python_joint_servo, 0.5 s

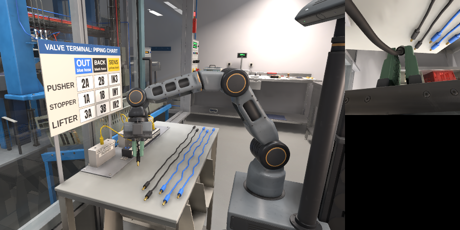R joints -23 26 82 26 76 80, 484 269 93, -19 39 -90, -90 -44 0, 11. Torso joints 297. Base. Camera 139 861 408, 34 -90 -26, -93 -36 1
arm.servo_j([-0.404, 0.449, 1.423, 0.459, 1.322, 1.388])
arm.gripper.move(0.011)
torso.move(0.297)
base.move(0.000, 0.000, 0.000)

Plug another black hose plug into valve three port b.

arm.servo_j([-0.569, 0.422, 1.281, -0.039, 1.441, 1.589])
arm.gripper.move(0.000)
